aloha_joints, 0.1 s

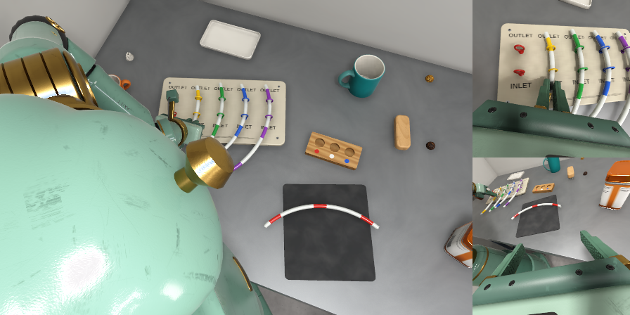R joints -2 50 -28 93 -85 51 -94, 352 -235 988, 29 78 -55, 91 -41 -9, 110. L joints -9 61 -59 105 4 -75 -33, 216 432 891, 44 42 -79, 68 -73 -1, 8. Torso joints 560. Base. Camera 123 -71 1823, 15 36 -92, 88 -47 -4
[-0.151, 1.071, -1.033, 1.837, 0.063, -1.316, -0.579, 0.08, -0.034, 0.871, -0.484, 1.618, -1.491, 0.896, -1.642, 1.00, 0.560, 0.000, 0.000, 0.000]

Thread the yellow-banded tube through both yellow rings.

[-0.132, 1.069, -1.008, 1.823, 0.124, -1.318, -0.581, 0.00, -0.035, 0.871, -0.484, 1.619, -1.491, 0.896, -1.642, 1.00, 0.560, 0.000, 0.000, 0.000]
